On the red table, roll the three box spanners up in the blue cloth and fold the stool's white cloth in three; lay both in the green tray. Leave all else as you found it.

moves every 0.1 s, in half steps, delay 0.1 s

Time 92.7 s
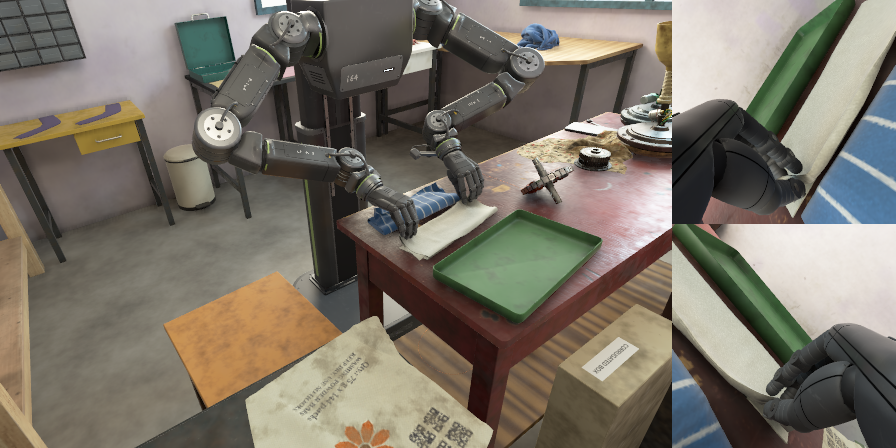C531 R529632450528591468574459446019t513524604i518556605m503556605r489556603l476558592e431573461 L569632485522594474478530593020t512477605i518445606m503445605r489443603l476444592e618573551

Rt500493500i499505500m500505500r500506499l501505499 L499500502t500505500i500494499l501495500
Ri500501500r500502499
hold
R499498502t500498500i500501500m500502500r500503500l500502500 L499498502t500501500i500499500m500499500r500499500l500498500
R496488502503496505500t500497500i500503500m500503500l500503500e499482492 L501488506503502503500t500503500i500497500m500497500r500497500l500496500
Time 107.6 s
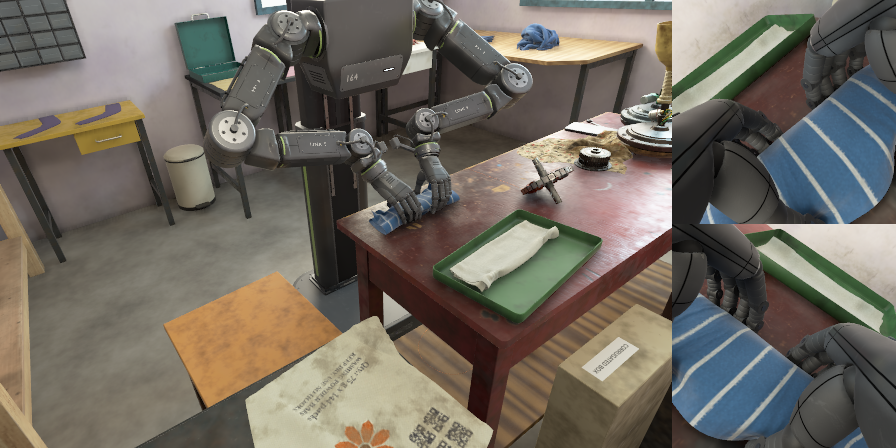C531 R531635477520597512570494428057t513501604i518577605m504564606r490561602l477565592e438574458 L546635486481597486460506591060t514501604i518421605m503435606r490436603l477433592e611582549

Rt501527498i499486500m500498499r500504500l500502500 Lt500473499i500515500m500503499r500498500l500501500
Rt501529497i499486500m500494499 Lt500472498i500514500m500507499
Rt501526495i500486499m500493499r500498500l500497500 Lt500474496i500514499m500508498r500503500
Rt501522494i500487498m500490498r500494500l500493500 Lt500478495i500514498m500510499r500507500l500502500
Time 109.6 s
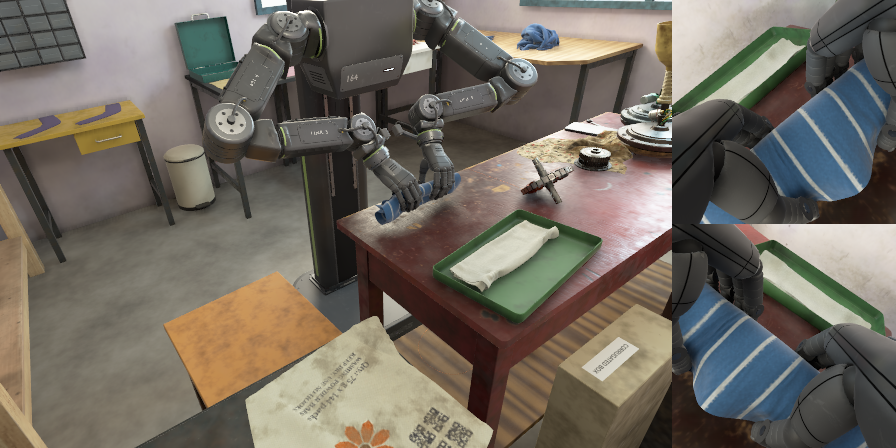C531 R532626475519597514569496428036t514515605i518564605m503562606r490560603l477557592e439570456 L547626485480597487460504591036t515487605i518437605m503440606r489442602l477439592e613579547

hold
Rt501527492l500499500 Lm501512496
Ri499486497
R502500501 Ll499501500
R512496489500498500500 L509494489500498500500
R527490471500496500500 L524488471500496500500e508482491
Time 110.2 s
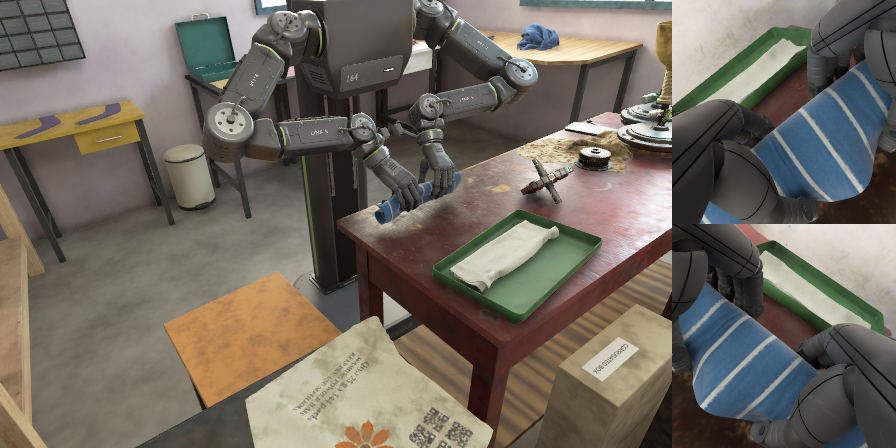C531 R532626475519597514569497428036t514514605i517564605m503561606r490559603l476556592e439570455 L547626484480597487459504591036t514487605i518437606m503440606r489442602l477440592e613578547

R546480445500494500500i500486497 L545480446500492500500l500501500e514470486
R564474423500492500500 L563472425500490500500e517462483
R577470408498490499500 L577468411500488500500l500501500e517458480
R583470400498490499500 L584468403499488502500l500501500e514456477
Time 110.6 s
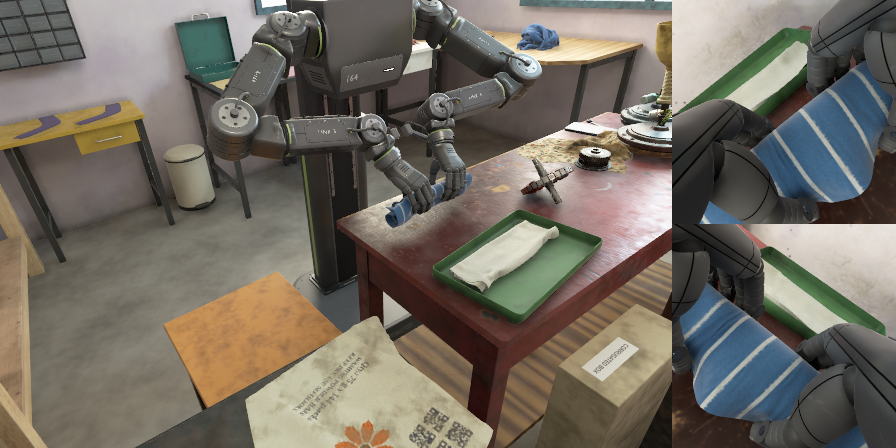C531 R542623462518597515573497432036t515514605i517564605m503561606r490559603l476556592e444566452 L557622472481597487455503589036t514488605i518438606m503440606r489442602l477441592e615574545

R585474399498492499500 L582472402
R582480399498494499500r500495498 L579480402497494500500m500512496l500501500
R579488402 L578486403l500501500
R576494402e577480483 L576492402e491478467
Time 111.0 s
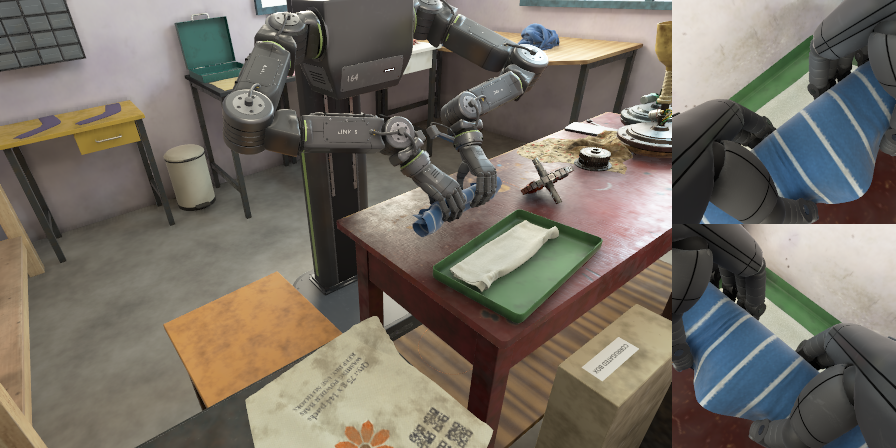C531 R555620447518597516575497434036t515514605i517564605m503561606r490558602l476556592e454562448 L569620457481597486452503588036t513488605i518438605m503441606r489442602l477442592e616568541

R576498402r500496499 L575496404l500501500e488478461
R576500402 L575498404e483478457
R576502402 L575500404l500501500e477482452
R576502402 L575498404l500501500e471484450
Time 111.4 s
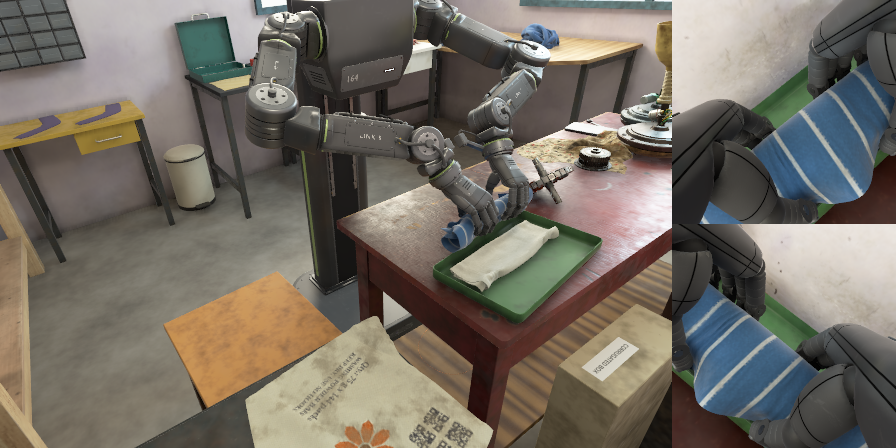C531 R565620433518597516575497434036t515514605i517564605m503561606r490559602l476556592e467559446 L580620443481597486452503588036t513488605i518438605m503441606r489442602l477443592e614565535

R575504404 L574500405e464486444
R574504405 L573502407t501471493l500501500e456488440
R562516419 L561514421e451498443
R547532438 L546532442497498497500l500501500e450510453
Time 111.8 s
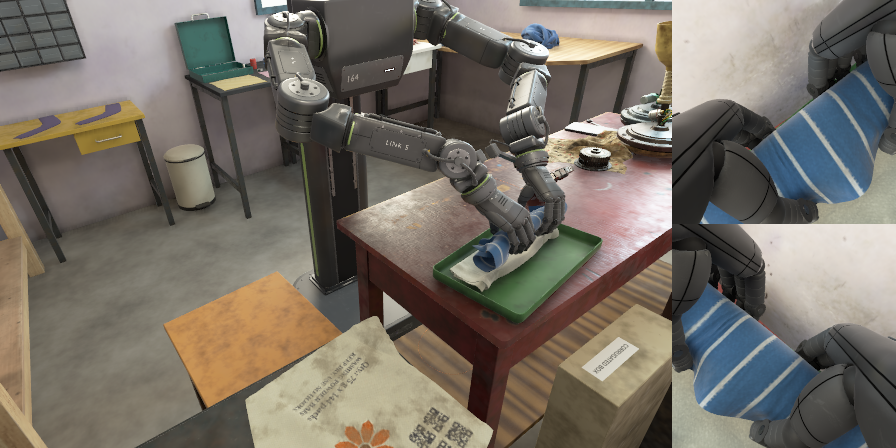C531 R577622418518597516575497434036t515514605i517564605m503561606r490559602l476556592e482558447 L591622428481597486452503588036t514488605i518438605m503441606r489443602l477443592e608563527

R529548462497500497500 L527546465e456520466
R514558480494500498500 L514556483495498496500t501472493i499513497l500501500e461528478
R505556494 L504552495m501512497e469528484
R501546498 L500546500l500501500
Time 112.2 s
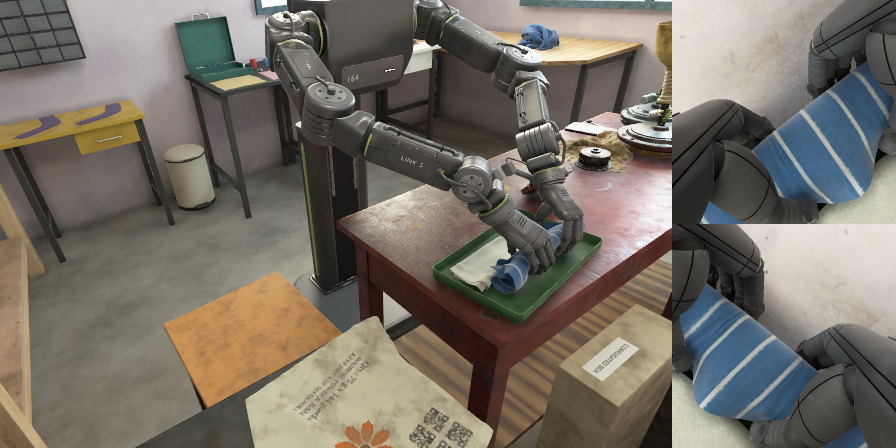C531 R581630412519597515576495435036t515514605i518564605m503561606r490559602l476556592e490563452 L595630423482597484451505587036t514488605i518438605m503441606r489443602l477444592e603566523

R499532502t500522495i500490498m500493498r500499499l500503501 L497530503t500477495i500509498m501507497r501500500l500498501
Rt498506499i500501500m500504499r500509500l500512501 L499516504t499493499i500498500m501495499r500490501l500489501
Rt498491500i500511500m500514499r500513501l500519499 Lt499507500i500487500m501485499r500482500l500481499
Rt498486500i500513500m500515500r500517500l499518498 Lt499512500i500485500m500484499r500483500l499481498
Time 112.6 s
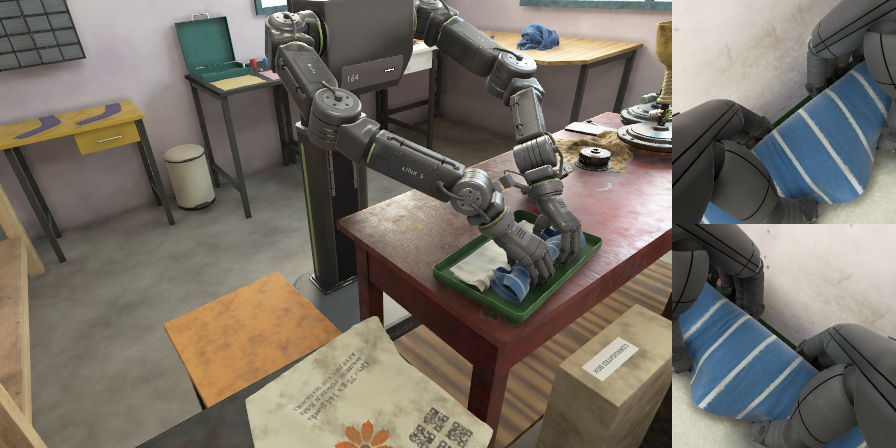C531 R581634412519597514576495435039t514514604i518567606m503566605r489566603l476567593e492566453 L595633423482597484451506587040t514487605i517434606m503435606r489434603l477434593e601568522

Rt498484500i500513500m500513500r500512499l501511498 Lt499515499i500486499m500486499r500488499l500488498
Rt498486499i500506500m500506500r500507499 Lt499511499i500494499m500493499
Rt497490499i500501500l501502499 Lt498507499m500498500l501498499
Rt497493499 Li500501500m500499500
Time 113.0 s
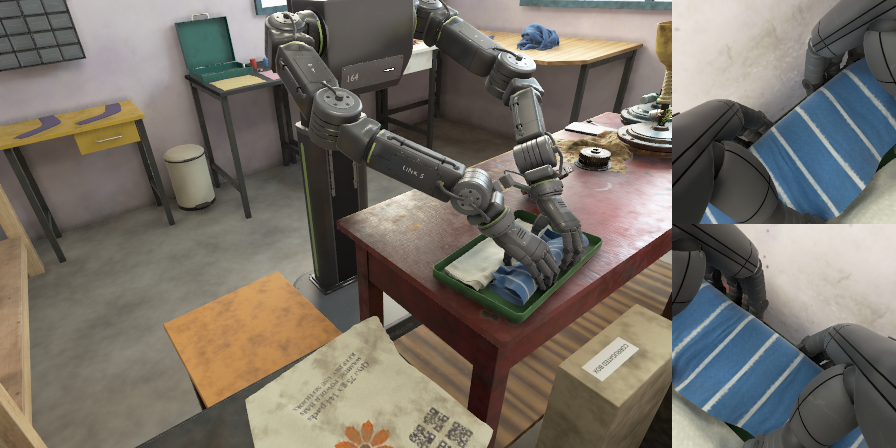C531 R581634412519597514575495435068t514498604i518579606m503578606r489578602l477578591e493566453 L595634423482597484451506587066t514501604i518421605m503423605r489423602l477421590e601568522

hold
Rt497499499 Lm500499500r500499500
Rt497501499i500499499 Lt498500500
Rt497503500 Lt498499500m500498500r501498500
Rt497504500 Ll499498499
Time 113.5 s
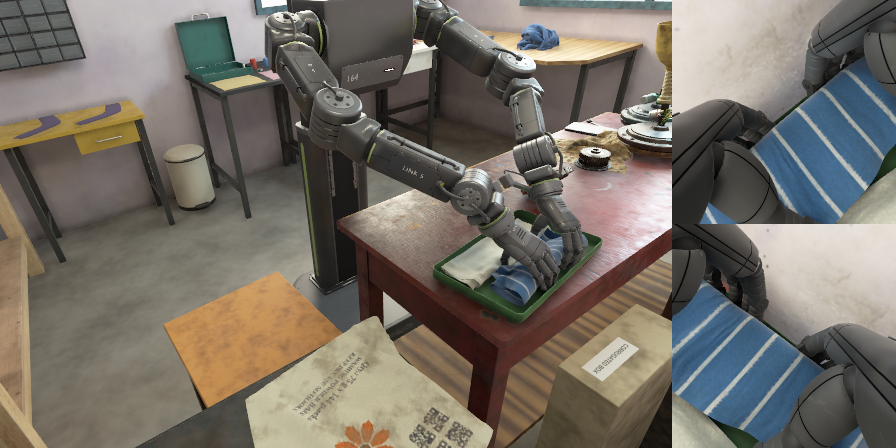C531 R581634412519597514575495434070t513495603i518578605m503578606r489578602l477579590e493566454 L595634423482597484451506587067t513502604i518422605m503423605r489423602l477422591e601568522

Rt497505500 Lt498498500
Lr500499499
Rt497504501i500499501 Lt499498500l499497499
Rt498504501 Lt499498500
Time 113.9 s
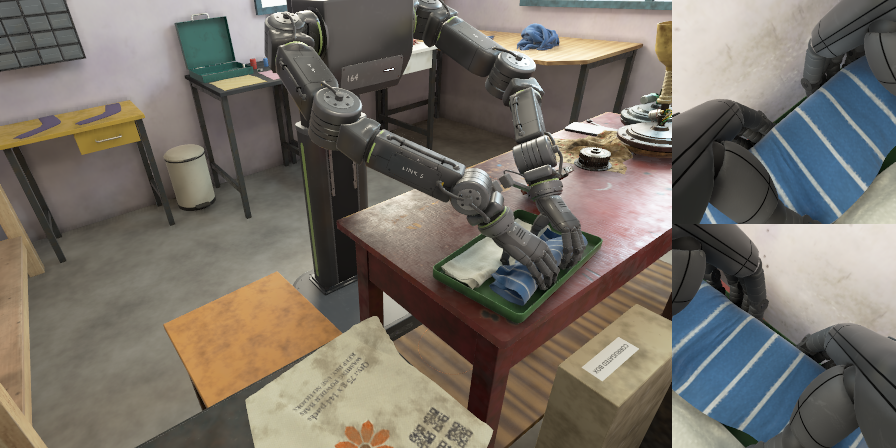C531 R581634412519597514575495434066t513499604i518578605m503578606r489578602l477579590e493566454 L595634423482597484451506587066t512501604i518422605m503422605r490422602l477422591e601568522

Ll499497499
Lt499498500l500499500
R497498503t498501500i500503500m500502499r500503500l500502499 L499496502t499501501i500498501m501496500r499496500l500499500
R497486503m500502500 L499484502r499495500
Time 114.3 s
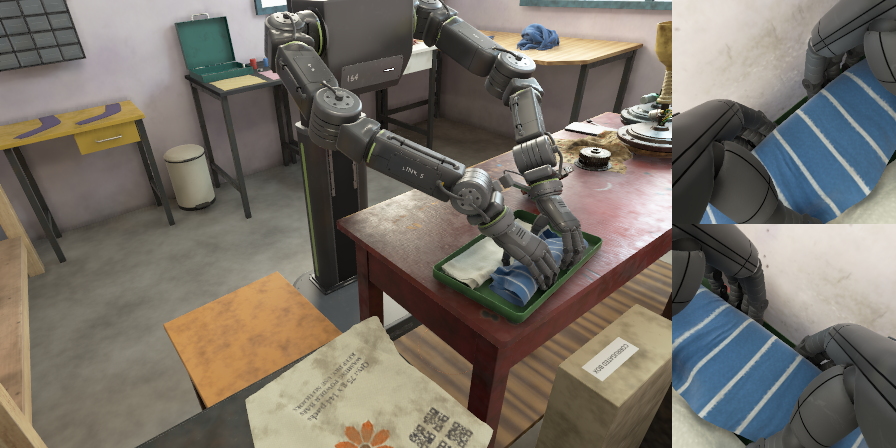C531 R581634412518597514575495434066t512500604i518578605m503578605r489578602l477580590e493566453 L595634423482597484451506587065t512500604i518421605m503422605r490422602l476419590e601568522

R498472506t498499500i500504500m500504500r500504500l500502499 L497470503t499502500m500495500r499495500
R496456507500498500500t498495500i500505500m500505500r500505500l500503499 L496456505500502500500t499506500i500496500m500491500r499491500l500496498
R492446509502496501500t499494500 L495446509502504501500t501505500m500495500r500496500
R486438514502492501500t501496500l500502499 L493438518503508500500m500498500
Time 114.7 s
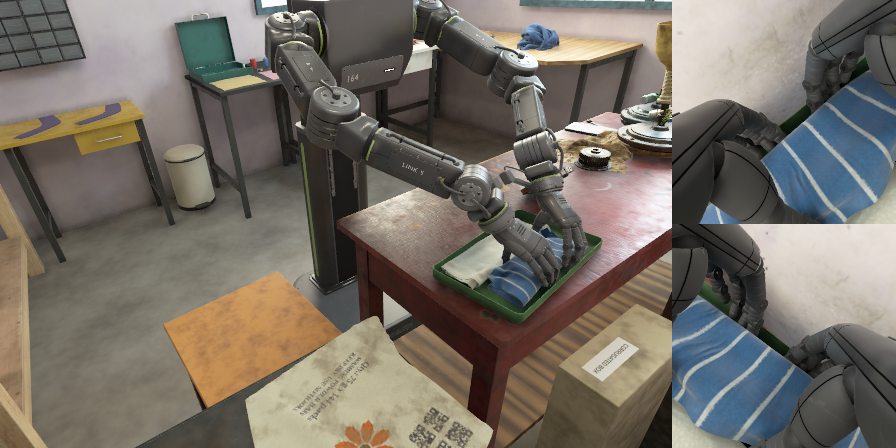C531 R581629413518597514576495435076t510496604i518584605m503583605r489584602l476583588e490563451 L594628424482597484452505587078t511505605i518416606m504414605r489413602l477418589e603566523

R472436518500490503500t502498500 L489436532504512498500m500501500r501502500
R446438530495484506500t502500500 L484438560505516494500e555464540
R419442541492480509500l500502499 L478444589508520491500e565462557
R394444549488476511500 L473446613509522486500
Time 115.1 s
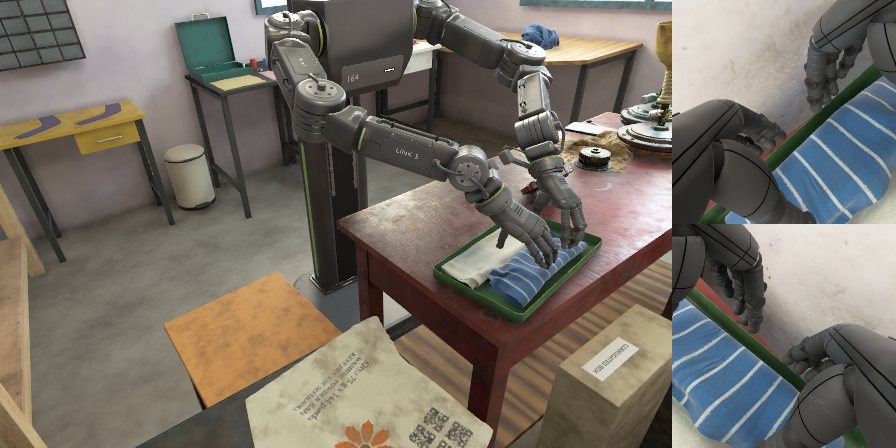C531 R576620415516598514579496439078t512494604i518585605m503584605r489585602l477582589e480557447 L593620429483598487457505590078t513506605i518416606m504415605r490415602l477417588e611561529

R380446556487474513500 L470448629511526483500
R374446557486474514500e375452487 L468448635510526482500
R375448560486474514500e378452497 L470450636511528481500
R377450557486474514500e387452505 L471450632511526483500
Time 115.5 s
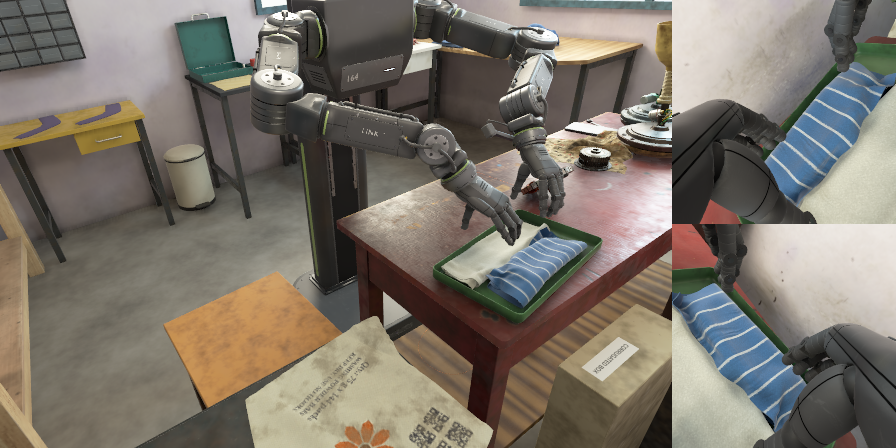C531 R556611424507600507588497452078t512494604i518585605m503584605r489585602l477584588e460550444 L588611450492599493471504596078t513506605i518416606m504415605r490415602l477417588e621556542

R388454553487476513500 L473456623511524483500
R409464544488480511500 L476464600510520488500
R433474533494484508500 L483474574508514491500
R461484519 L490484544
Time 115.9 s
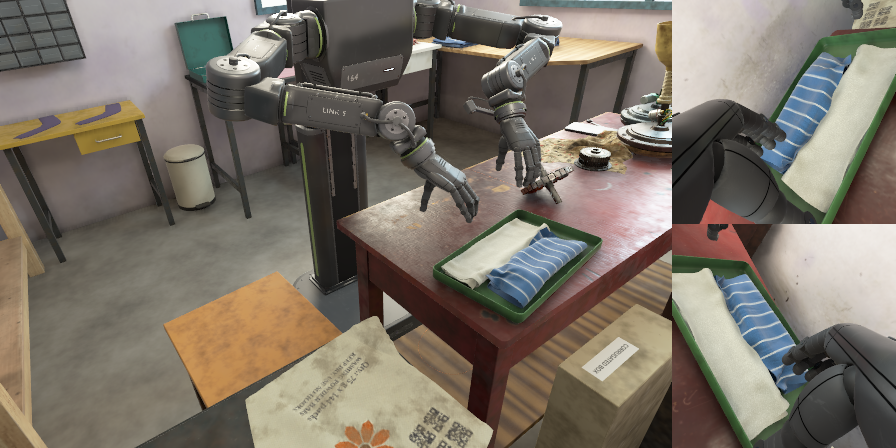C531 R541605430502600500592498461078t512494604i518585605m503584605r489585602l477584588e445545446 L585605466499600498481502598078t513506605i518416606m504415605r490415602l477417588e627551551

hold
hold
R497498503
R497498503499500502500
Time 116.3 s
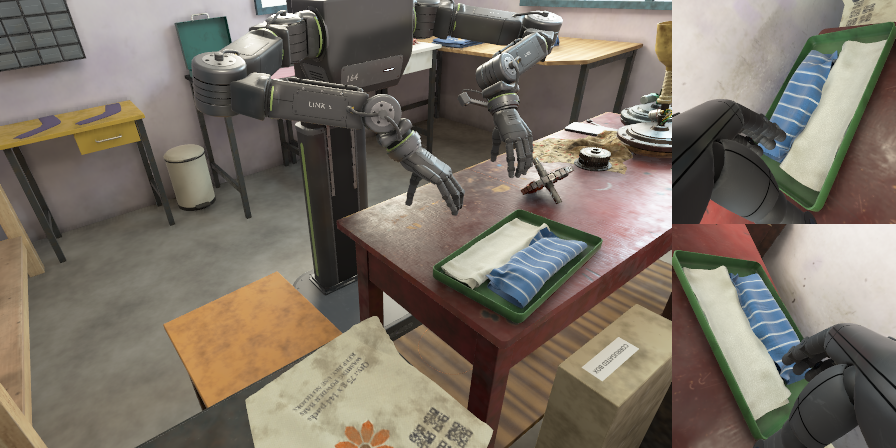C531 R538604431500600500593500464078t512494604i518585605m503584605r489585602l477584588e443544447 L585604469500600500484500599078t513506605i518416606m504415605r490415602l477417588e627550552

hold
hold
hold
hold
